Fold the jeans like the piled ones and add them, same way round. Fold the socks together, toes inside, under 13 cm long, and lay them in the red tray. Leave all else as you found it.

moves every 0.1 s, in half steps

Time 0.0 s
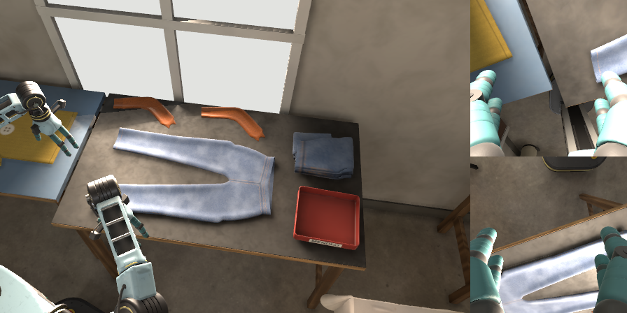C555 R425769369500600500412500548112t519434631i519566631m481566631r481434631e453732300 L356773451500600500588500452112t519566631i519434631m481434631r481566631e298734404

R499500498 L499498498
R499496498 L499496498
R499490498e499490503 L499490498e503492501
R499480498e499480503 L499480498e503482501
R499468498e501468502 L499468498e501468502
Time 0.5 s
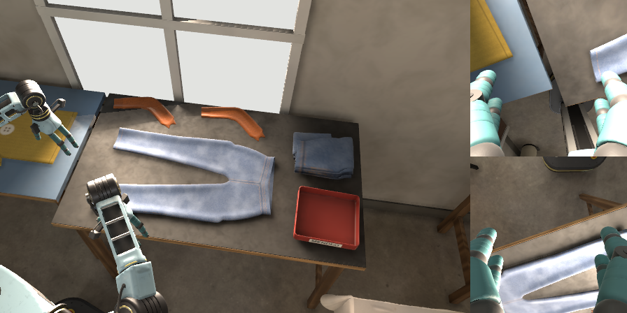C555 R425768369500600500412500548112t519434631i519566631m481566631r481434631e453731300 L356771451500600500588500452112t519566631i519434631m481434631r481566631e298733404

R499458498e501458502 L498458497e501458502
R499448498e499450503 L499448498e503452501
R499438498e498446504 L499438498e507448500
R499436498e497444502 L499434498e507448500
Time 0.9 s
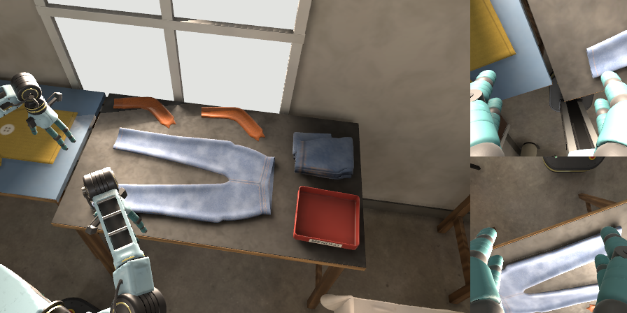C555 R425759369500600500412500548112t519434631i519566631m481566631r481434631e453723300 L356763451500600500588500452112t519566631i519434631m481434631r481566631e298725404

R499440498e499446503 L499440498e504448500
R499442498e499446503 L498442497e504448500
R499448498e501448502 L499448498e503448501
R499448498e501448502 L499448498e503448501
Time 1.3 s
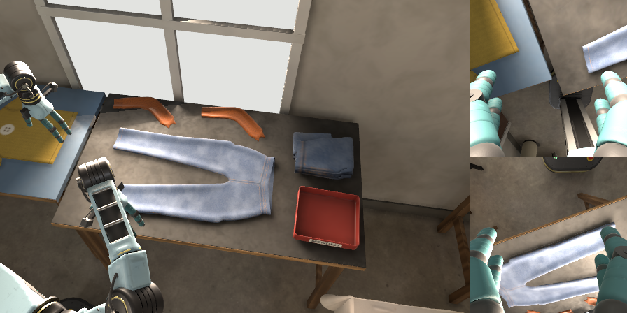C555 R425749369500600500412500548112t519434631i519566631m481566631r481434631e452714300 L356753451500600500588500452112t519566631i519434631m481434631r481566631e298716404

R498446497e501448502 L499446498e503448501
R499444498e499446503 L498444497e503448501
R499446498e499446503 L498446497e503448501
R499446498e499446503 L499446498e503448501
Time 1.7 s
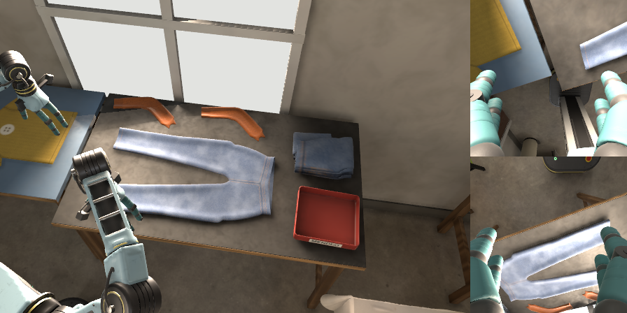C555 R425740369500600500412500548112t519434631i519566631m481566631r481434631e452705300 L356743451500600500588500452112t519566631i519434631m481434631r481566631e298707404

R499448498e501448502 L499448498e504448502
R499446498e501448502 L499446498e504448502
R499446498e499446503 L499446498e503448501
R498446497e501446502 L499446498e501448502
